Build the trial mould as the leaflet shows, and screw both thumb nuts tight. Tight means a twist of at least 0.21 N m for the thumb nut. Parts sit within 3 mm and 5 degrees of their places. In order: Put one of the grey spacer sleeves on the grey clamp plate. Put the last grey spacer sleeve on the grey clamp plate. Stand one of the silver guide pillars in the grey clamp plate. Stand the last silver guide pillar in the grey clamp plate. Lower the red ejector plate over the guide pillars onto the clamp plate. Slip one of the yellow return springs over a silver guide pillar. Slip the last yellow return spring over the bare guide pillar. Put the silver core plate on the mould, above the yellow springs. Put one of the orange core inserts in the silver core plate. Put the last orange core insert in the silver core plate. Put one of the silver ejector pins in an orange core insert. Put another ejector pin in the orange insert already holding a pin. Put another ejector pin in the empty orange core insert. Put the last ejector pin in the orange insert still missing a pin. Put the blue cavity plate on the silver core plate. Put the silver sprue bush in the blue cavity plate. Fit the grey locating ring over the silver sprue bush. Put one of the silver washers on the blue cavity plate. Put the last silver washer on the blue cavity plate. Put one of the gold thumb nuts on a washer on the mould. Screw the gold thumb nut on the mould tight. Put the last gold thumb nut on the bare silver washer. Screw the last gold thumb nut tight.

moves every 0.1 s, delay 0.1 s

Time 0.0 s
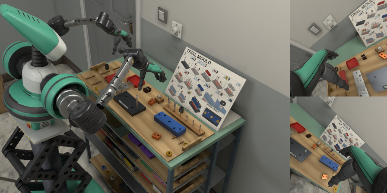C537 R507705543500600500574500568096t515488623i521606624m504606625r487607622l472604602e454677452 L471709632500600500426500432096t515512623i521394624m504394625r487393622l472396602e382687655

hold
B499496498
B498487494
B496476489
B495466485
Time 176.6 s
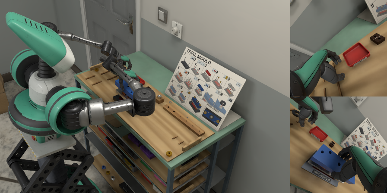C537 R479748595505600496577499563052t516513624i521580625m504580625r487580622l473575609e501704506 L470763657500600500420500439038t515480625i524427625m506427625r490460566l478461559e368693646

R499498500
R499498500
R499499499
hold
hold
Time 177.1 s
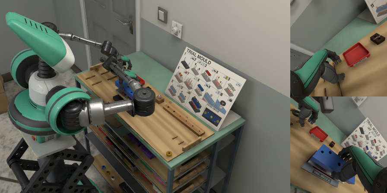C537 R479748595505600496577499563052t516513624i521580625m504580625r487580622l473575609e501704506 L470763657500600500420500439038t515480625i524427625m506427625r490460566l478461559e368693646

R500498500t500533492r501496499
R500499500
R499500500
R499501500
R499502500e500498500
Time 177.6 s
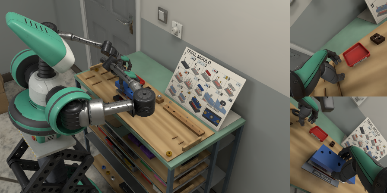C537 R479749595505600496578499563052t516513624i521580625m504580625r488580621l473575609e501704506 L470763657500600500420500439038t515480625i524427625m506427625r490460566l478461559e368693646

R500503499e500498500
R500503499
R499503499
R499503500
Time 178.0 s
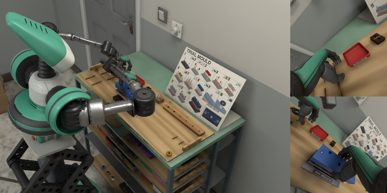C537 R479751595505600496578499563052t516513624i521580625m504580625r488580621l473575609e501704506 L470763657500600500420500439038t515480625i524427625m506427625r490460566l478461559e368693646

R499504500
R500504500
R500504500
R500504499
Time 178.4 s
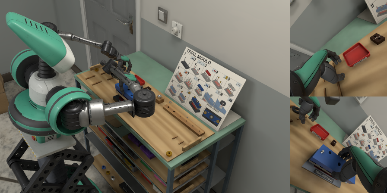C537 R479753595505600496577499563052t515513624i521580625m504580625r488580621l473575609e501706506 L470763657500600500420500439038t515480625i524427625m506427625r490460566l478461559e368693646

R499503499
R499501500
hold
hold
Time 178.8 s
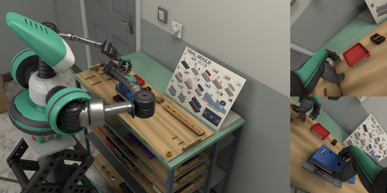C537 R479755595505600496578499563052t515513624i521580625m504580625r488580621l473575609e501707506 L470763657500600500420500439038t515480625i524427625m506427625r490460566l478461559e368693646

R500501500t500525495i500486498m500493498r500497500
Rt500509500i500495500m500498500r500499500
Rt500499500i500501500m500501500r500501500l500501500
R500500499t500499500i500501500m500501500r500501500l500502500
Rt500499500i500502500m500502500r500502500l500503500
R500498499t500498500i500502500m500502500r500503500l500503500
R500494500t500494500i500506500m500506500r500506500l500507500
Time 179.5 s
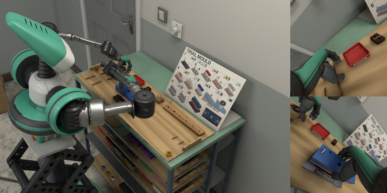C537 R479756595505600496577499563057t516510624i521582625m504582626r488582621l473578609e501707506 L470763657500600500420500439038t515480625i524427625m506427625r490460566l478461559e368693646

R500489500t500494500i500507500m500506500r500506500l500509501
R499483500t500496500i500504500m500503500r500503500
R499480500t500499500i499500500r500501500
R499485500t500501500i500499500l500503499
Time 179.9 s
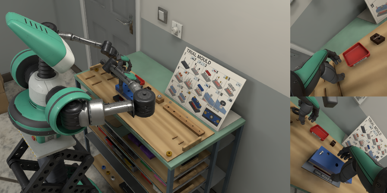C537 R479751595505600496578499563068t515505625i521589625m504588626r488588621l473587610e501705506 L470763657500600500420500439038t515480625i524427625m506427625r490460566l478461559e368693646

Ri500499500
hold
hold
Ri500501500
Rt499496500i498505501m500488496r500493499l500498501
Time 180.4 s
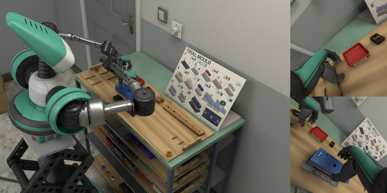C537 R479748595505600496578499563067t515506624i521587625m504587626r488588621l473590609e501704507 L470763657500600500420500439038t515480625i524427625m506427625r490460566l478461559e368693646

Rt499490500i496512500m501466479r500476491l502483502
Rt500485499i495515499m502460462r501457469l506456489
Rt500486498i496512498m502471459r502460455l507450464
Rr502478456l504469451
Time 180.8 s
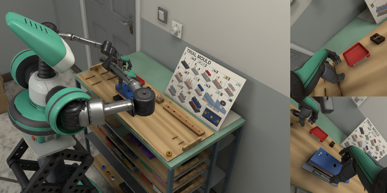C537 R479748595505600496578499563067t515494624i517602625m505549597r489552602l477558606e501704507 L470763657500600500420500439038t515480625i524427625m506427625r490460566l478461559e368693646

Rt500496499l500491464
Rm500499494l499502484
Rm500500495r500501497l500502496
R503499498t500510502i499497501r500500499l501501497
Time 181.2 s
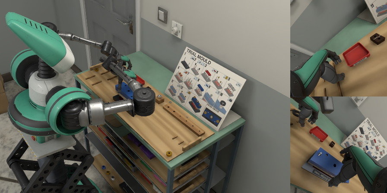C537 R479748595505600496578499563072t515488623i515605624m506543577r490540567l478538562e501704507 L470763657500600500420500439038t515480625i524427625m506427625r490460566l478461559e368693646

R511499492500501500500t500515502i499491502r500500499e503496489
R522498485500502500500t500515499i500488501
R534497477500504501500t500512494i500488500
R541497471501504501500t500510488i500490494
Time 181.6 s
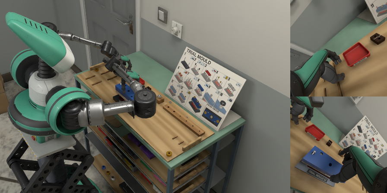C537 R483748592505600496578499562054t515501625i515597626m506544575r490540566l479539560e502703502 L470763657500600500420500439038t515480625i524427625m506427625r490460566l478461559e368693646

R545499468501504501500t501511484i500488486
R545502468501505501500t501510487i501488483e501500457 L502499497
R545507469500505501500t501512493i501490488e499500459 L509500491
R544511470501504500500t501510498i502490495e497503460 L517500482
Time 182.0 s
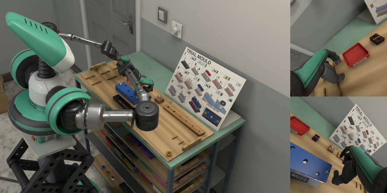C537 R500748580503600497582499557032t516515609i515580613m506544575r490540566l479539559e504704484 L471763657500600500421500439038t515480625i524427625m506427625r490460566l478461559e368693646

R545514470501504500500t501510499i501490499e495506463 L527501472
R545514469501505500500t500501500i500499499e494505466 L535499465
R545513469501505501500t500502498i501496498m500500498r500501499l500500499e493503471 L539499461
R544514469501505501500t500495500i501497500m500500499r500501500l500500501 L538501460
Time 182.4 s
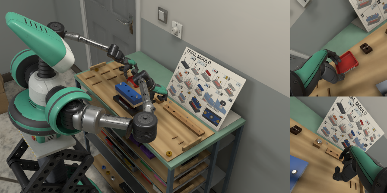C537 R521753566502600498586499551017t517525606i517570607m506544574r490540566l479539559e502705469 L483763645500600500420500439038t515480625i524427625m506427625r490460566l478461559e379692644

R544512470501504500500t500501500i500496501m500500501l500500501 L538498461
R543514469500504500500t501502501i500497501m500500501r500500501l500500501 L537499461e542500481
R544514470501504500500 L537500461e542501478
R544514470501505500500t500501499i500498499 L538499461e541502475
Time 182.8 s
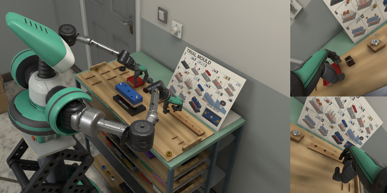C537 R539759554501600498589500546014t517526607i517566608m506544574r490541566l479539560e499707459 L498763629500600500420500439038t515480625i524427625m506427625r490460566l478461559e397693638

R543514470501505500500t500507498i501492497m500500498r500500498l500500498 L538501461e540504472
R539511473501504500500t500502500i500500501m500500501r500499500l500500499 L538499462e537505470
R530509479501503500500t500504499i500497499m500500499r500500499 L537499463e534507468
R519506486t500498501i499504501m500500501r500500501 L533499466e531509468
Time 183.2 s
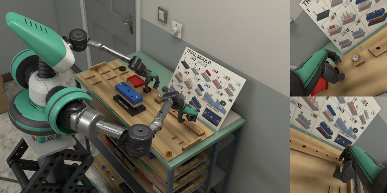C537 R555765542500600500591500541008t517530606i518563607m506543574r490540565l478539559e497708454 L514763613499600500420500439038t515480625i524427625m506427625r490460566l478461559e413694626

R509502493500501500500 L525500473e523506473
L516500483
L507500492500500499500
L502499498
